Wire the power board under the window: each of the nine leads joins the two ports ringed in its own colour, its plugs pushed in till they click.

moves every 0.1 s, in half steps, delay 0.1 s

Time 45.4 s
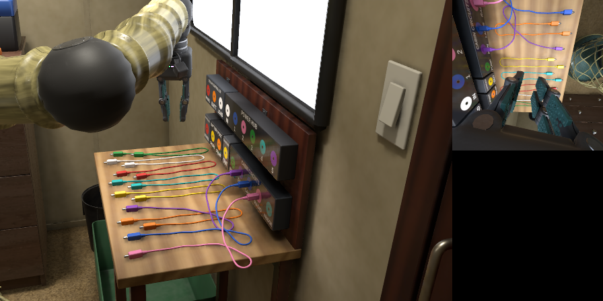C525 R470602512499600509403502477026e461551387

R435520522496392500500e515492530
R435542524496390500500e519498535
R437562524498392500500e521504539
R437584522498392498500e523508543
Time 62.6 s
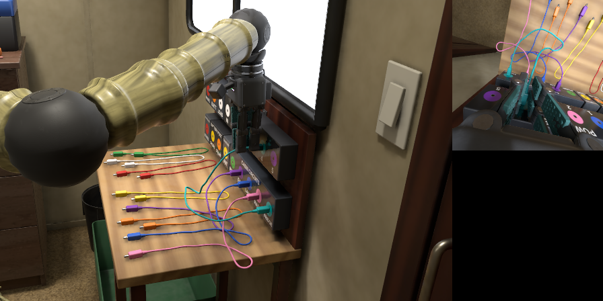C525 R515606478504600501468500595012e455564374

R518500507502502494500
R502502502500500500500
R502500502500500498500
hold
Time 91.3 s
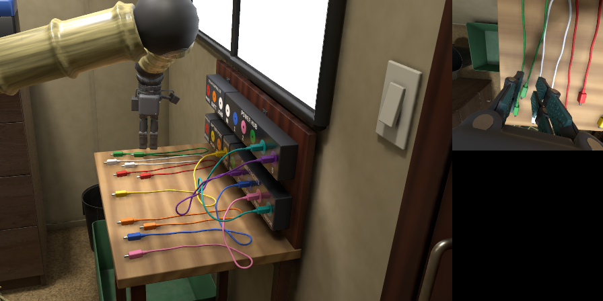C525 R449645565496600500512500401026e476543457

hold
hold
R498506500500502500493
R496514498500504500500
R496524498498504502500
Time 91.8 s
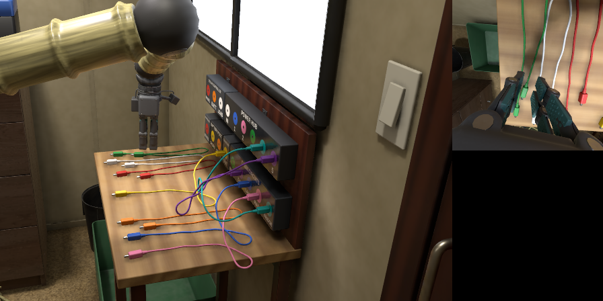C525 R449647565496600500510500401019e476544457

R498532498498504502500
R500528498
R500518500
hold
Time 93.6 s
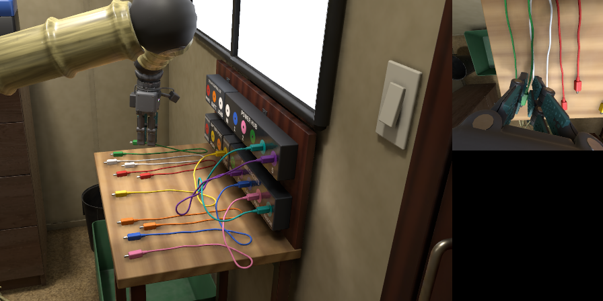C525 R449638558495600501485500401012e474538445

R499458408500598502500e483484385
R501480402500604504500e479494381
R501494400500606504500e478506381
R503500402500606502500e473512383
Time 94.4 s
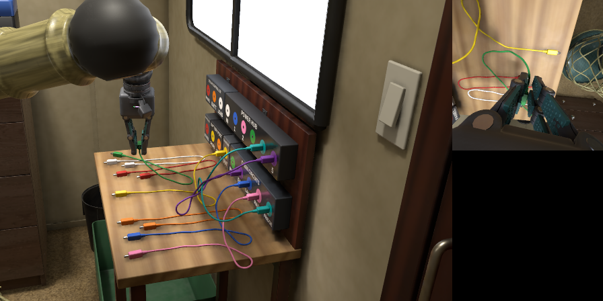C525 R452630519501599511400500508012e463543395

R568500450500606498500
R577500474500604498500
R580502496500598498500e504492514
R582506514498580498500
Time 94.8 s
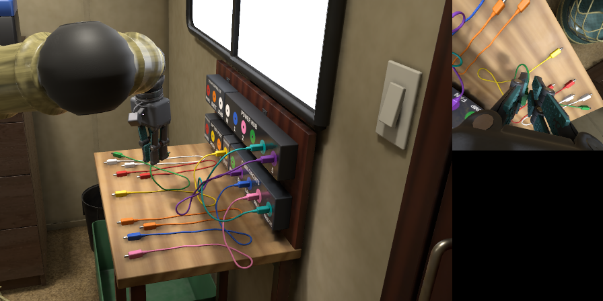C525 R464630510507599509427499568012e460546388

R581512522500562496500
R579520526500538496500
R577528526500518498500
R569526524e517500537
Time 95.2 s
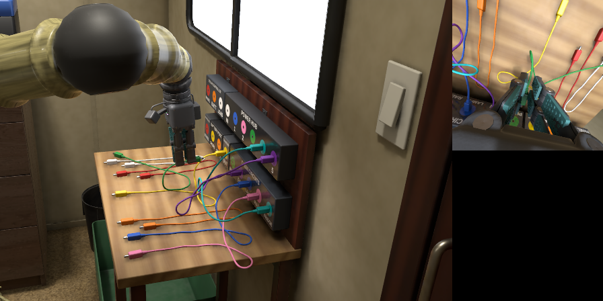C525 R483634514511599504468500595012e465542400

R557520520e515508530
R540510515
R524502511
R510498504
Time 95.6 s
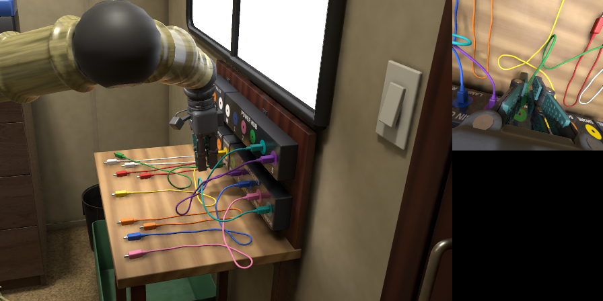C525 R494638518511599504469500595012e467542405

hold
R500500500
hold
hold
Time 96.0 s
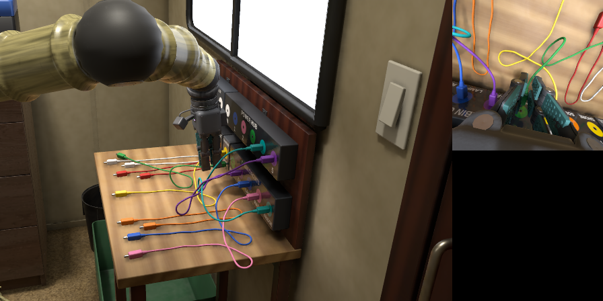C525 R495637518511599504468500595012e467542405

hold
hold
hold
hold
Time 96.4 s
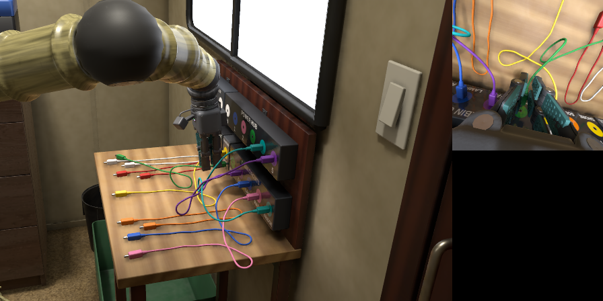C525 R495637519511599504468500595012e467542405

R502496502
R506496504
R508496506
R508498506
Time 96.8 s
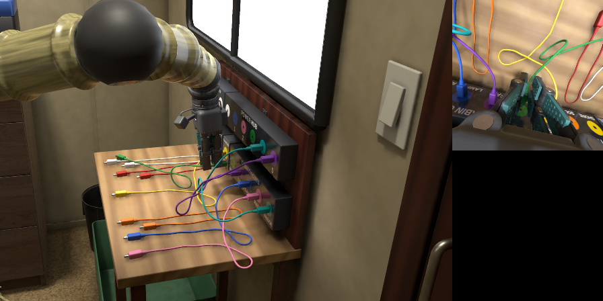C525 R496637519511599504468500595012e467542406

R510498504500500498500
R510498504
R508498504
R510500504
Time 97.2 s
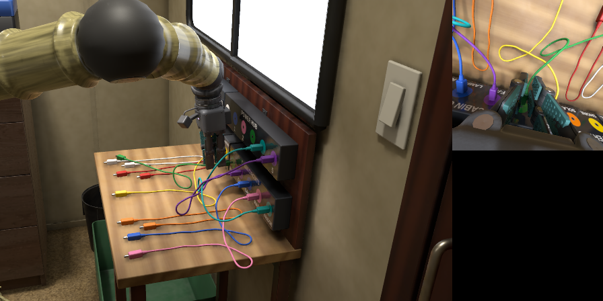C525 R498637520512599504468500595012e467541407

R512500504
R514500504
R516500506
R518500507500500498500
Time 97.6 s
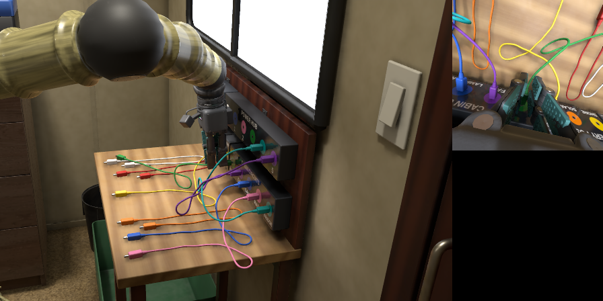C525 R499637520511599504468500595012e468541408

R518500507
R518500507
R520500507
hold
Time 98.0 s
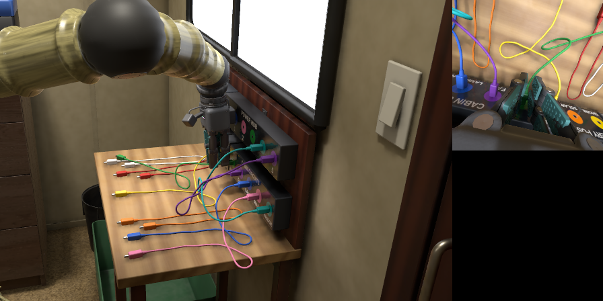C525 R500637521510599503468500595012e468541409

hold
R502502502500500498500
hold
hold
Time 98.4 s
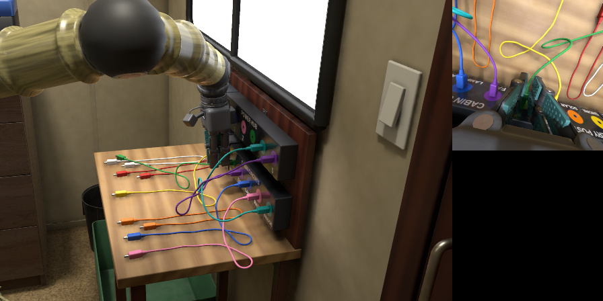C525 R500637521510599503468501595012e468540409

hold
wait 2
R500500500500500500500
hold
hold
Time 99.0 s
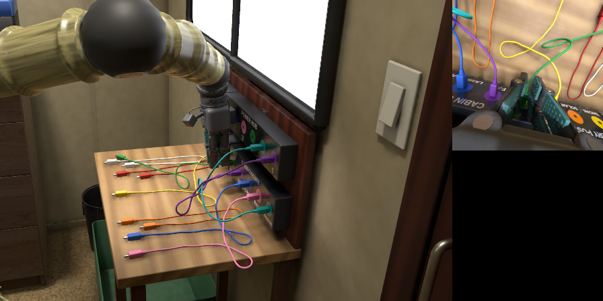C525 R500637521510599503468501595012e468540409

hold
R500500502500500500514
hold
hold
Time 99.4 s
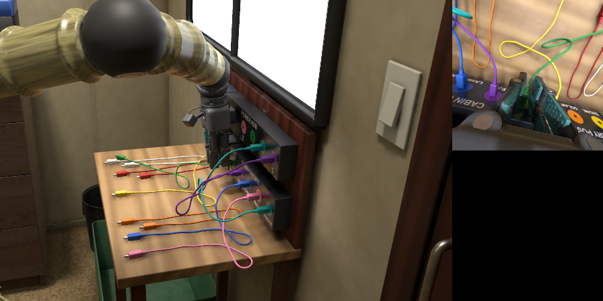C525 R500637521510599503468501595026e468540409

hold
R496494500500500498500
R490486496502500496500
R478470491
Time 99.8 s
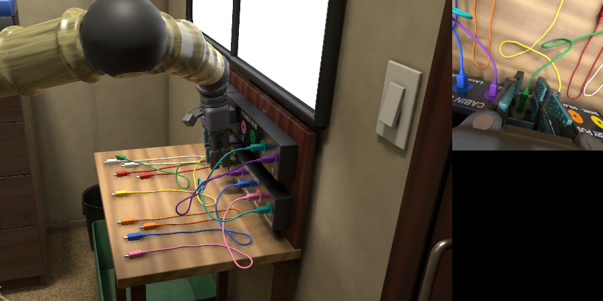C525 R500636520512599503468500595026e467540408

R462446487
R458422487500498500500e479484465
R464406491500494500500e479484465
R476400493498484502500e481482473
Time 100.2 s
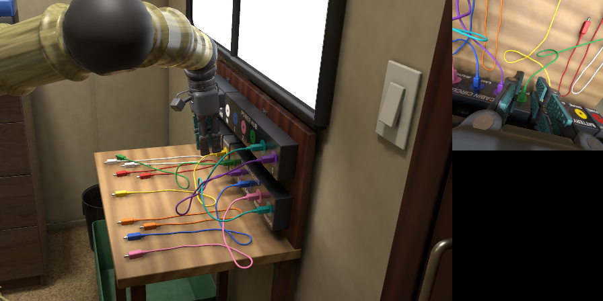C525 R492621518512599505466500594026e463537400

R488404498498464502500e485482482
R490420506498442502500e490490488
R478442515498422502500e496494498
R459466529496410502500e504496512
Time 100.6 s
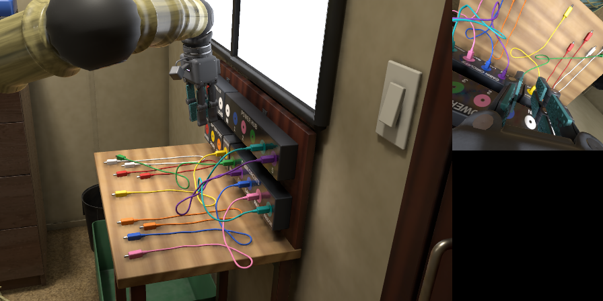C525 R489604518509599508432500574026e461535397

R437486546496404502500e509490530
R416496560496402500500e513482546
R400500567496402500500e516480561
R396502571496404500500e518478571
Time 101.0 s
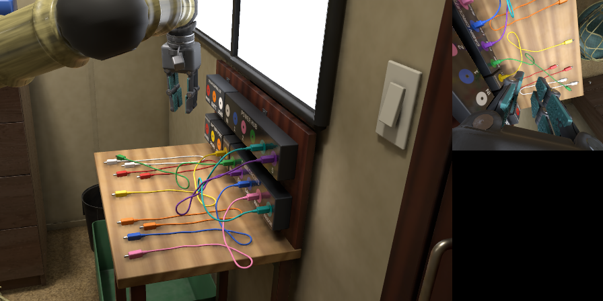C525 R472602530503600508401502511026e463531406

R394512573496404500500e518478583
R396526573496404500500e519484591
R396548571496404500500e523494601
R404570567496410500500e525506605
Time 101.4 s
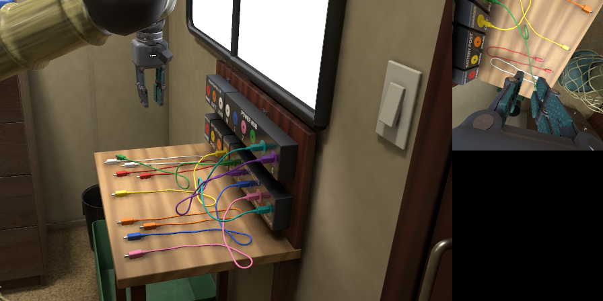C525 R450607545499600505418502443026e467527426

R418590558498426500500e525520601
R441602542500444500500e522530585
R463606525500466500500e522540561
R482604513502484500500e519544543
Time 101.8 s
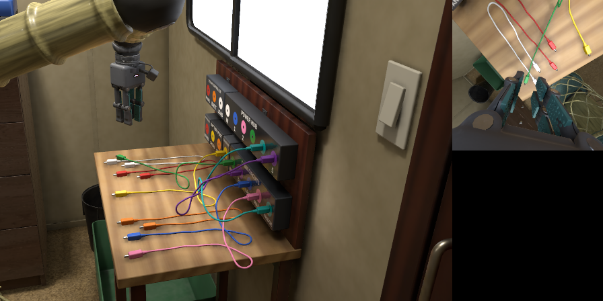C525 R437628554498600502450501414026e472533445

R496592506e515540528
R500576500e513536518
R502550500
R500528500500500500500
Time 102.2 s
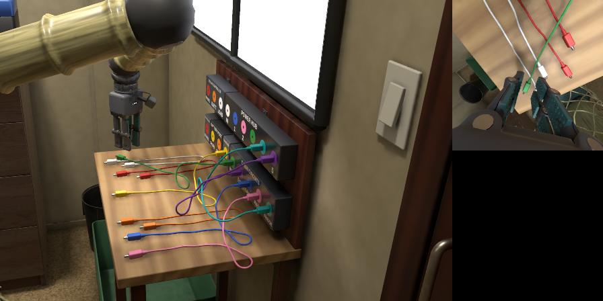C525 R436644555498600503452502413026e475540450

R500512500
R500502500
hold
hold
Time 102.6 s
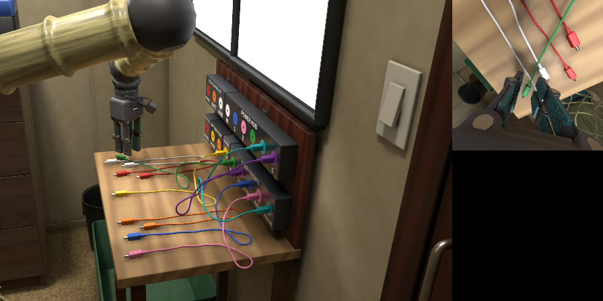C525 R436645555498600503452502412026e475540451

R496506500500502500495
R494512500500504502500
R494524500498506502500
R496530498498506502500
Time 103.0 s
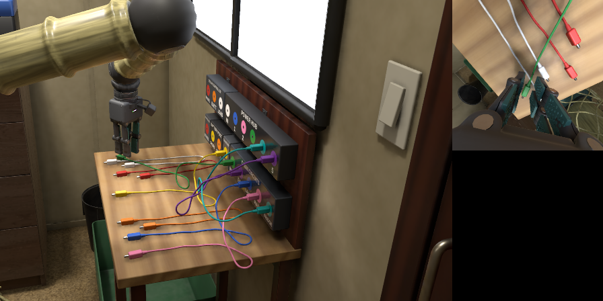C525 R435648555497600502449501414021e475541452

R496526500
R498518500
R498516498
R500516498500500500479
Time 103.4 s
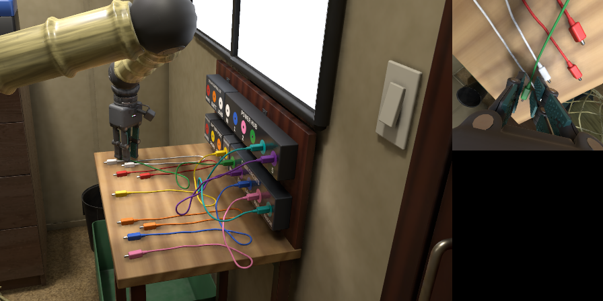C525 R435651555497600501448500415021e475542454

hold
hold
hold
hold
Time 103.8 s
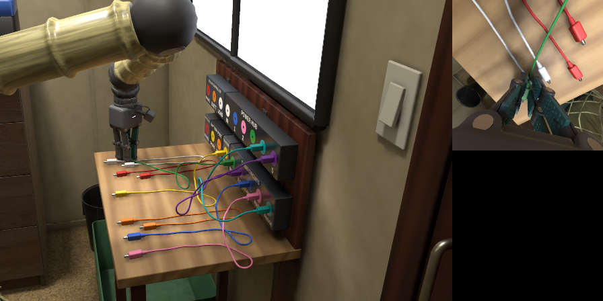C525 R435651555497600502448500415012e475542454

hold
R500502500e502508496
R498496502
R494494508
R488494516
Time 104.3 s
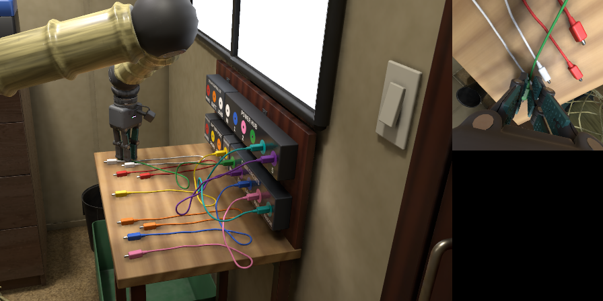C525 R435651555497600502448500415012e476542454

R483498526
R481500531
R481500529
R483500526e499504528
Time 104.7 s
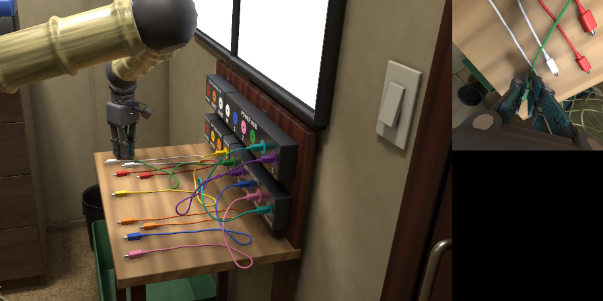C525 R431651561497600501448500415012e475541461

R490502516
R496504506500500500510
R500502500500500500507
R500500500
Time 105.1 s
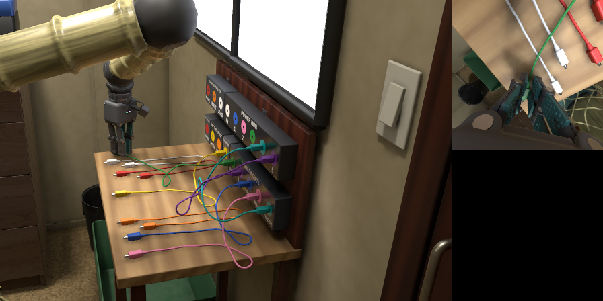C525 R430651563497600501448500415015e475542464

hold
R500502500
R502506498
R506508496502500502500
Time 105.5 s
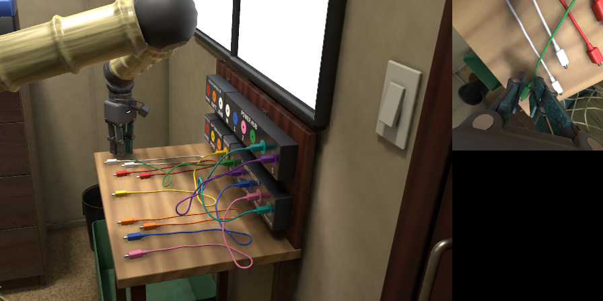C525 R430651563497600502448500415019e475542464

R508512494
R508510494502500502500
hold
hold
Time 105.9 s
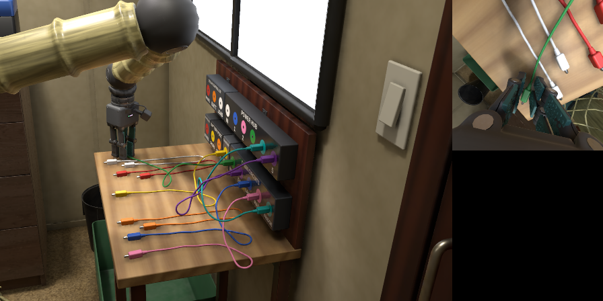C525 R431653562496600503448500415019e475544461

R500502500
R500502500500500500490
R500502500500500500490
R500500500500500500483
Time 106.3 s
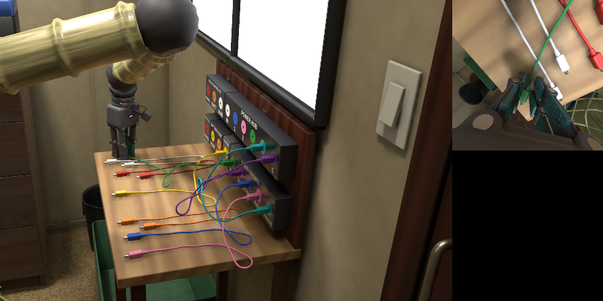C525 R431653562496600503448500415015e475544461

hold
hold
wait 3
R500492500
R500480500
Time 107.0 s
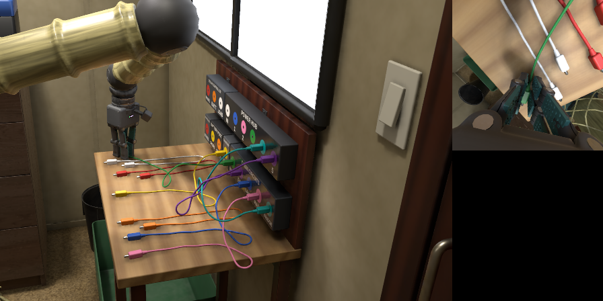C525 R431653562496600503448500415012e475543461

R502460494500506500500e497484480
R508442486500512500500e495478464
R519426467500526500500e492468438
R530418449498542500500e489464414
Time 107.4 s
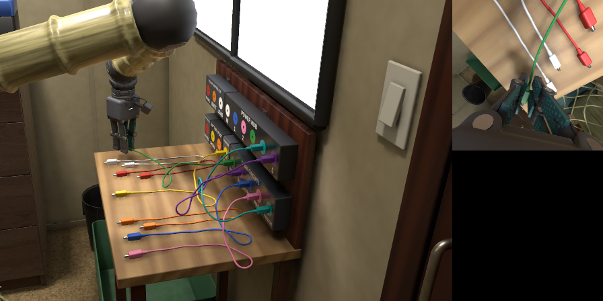C525 R433644560496600503443501418012e474538453

R540412429498558500500e483466387
R551410415498568500500e478472371
R553410408498574500500e472478363
R555410406498576500500e466486367
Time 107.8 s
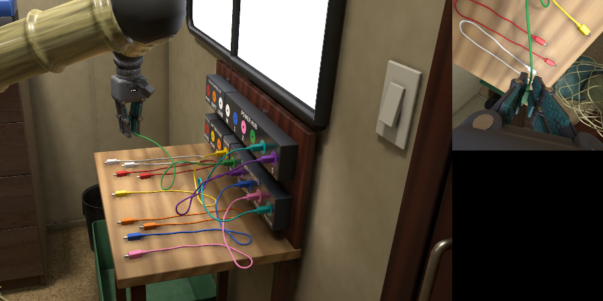C525 R441627547498600505417501445012e471534434

R553414406498576500500e464496373
R555420406498576500500e462504381
R555434406498576500500e461516391
R555450408498578500500e465532401
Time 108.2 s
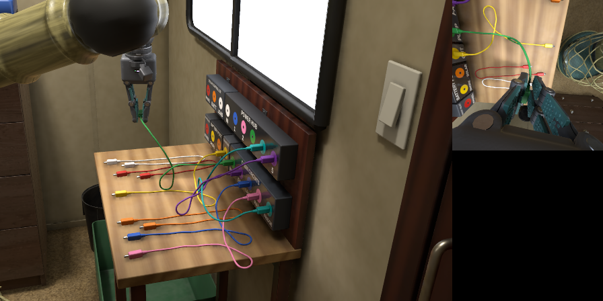C525 R453607524500600506400500504012e462534399

R555470408498576500500
R557486406496576500500
R565496408496576500500
R575500414498576500500e476566433
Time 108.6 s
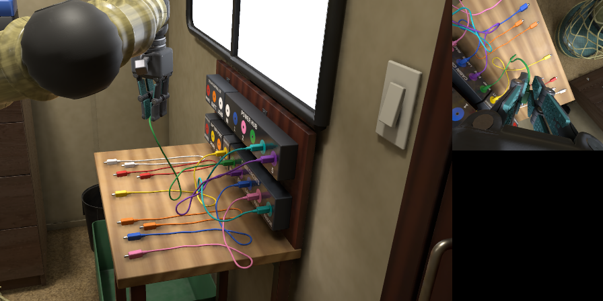C525 R465602504502600505417499556012e455545380

R588502425498574498500
R596504435498566498500
R595508457496552498500
R591512477496538498500
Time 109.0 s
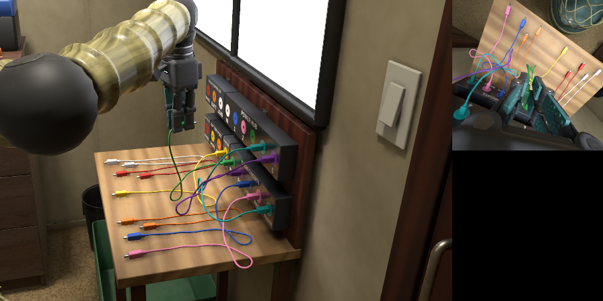C525 R484602489504600504455499589012e452555372

R582518498498522498500
R574524512500510498500
R561522518
R549514517e517486531
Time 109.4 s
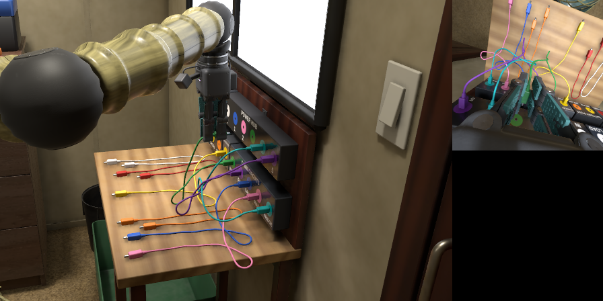C525 R501606489504600502468500595012e454550377

R534506513
R522502509
hold
hold
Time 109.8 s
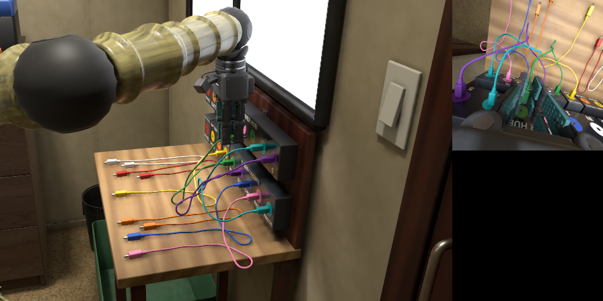C525 R507608491505600502468500595012e456549380

hold
hold
R500500502
R504498504498500504500
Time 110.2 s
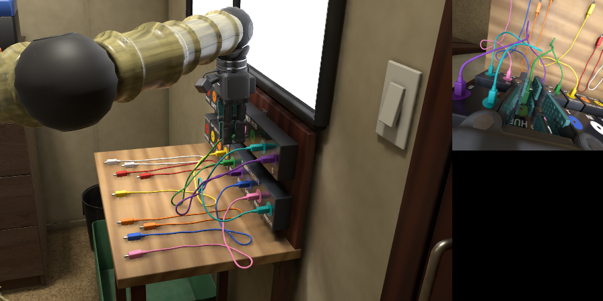C525 R507608491505600502468500595012e456549380

R506496504498500506500
R508496504498500504500
R508498504
R508498504
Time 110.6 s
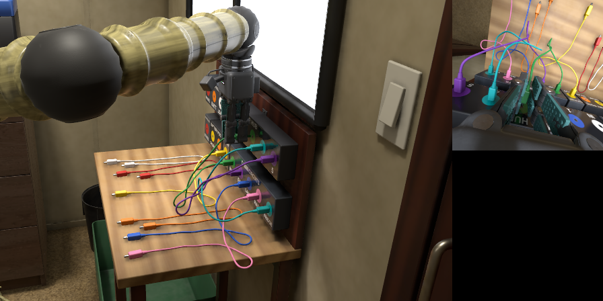C525 R509607492502600501468500595012e457547383

R508498504
R508498504
R510496504
R510496504
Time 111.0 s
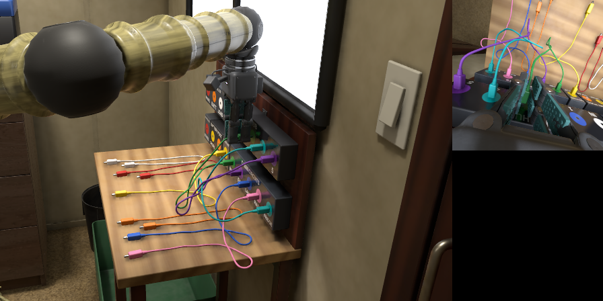C525 R511608492501600500468500595012e458546385

R512496504
R514496506
R516498506
R518498507
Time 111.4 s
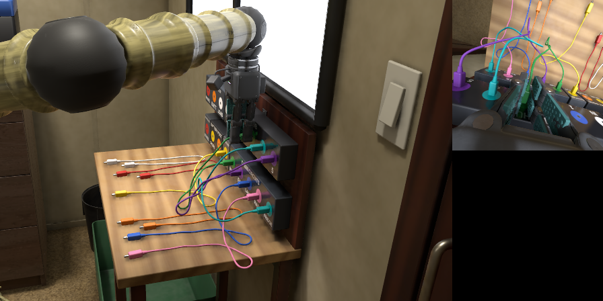C525 R512608493501600500468500595012e459545386

R518496507
hold
R502500502500500498500
hold
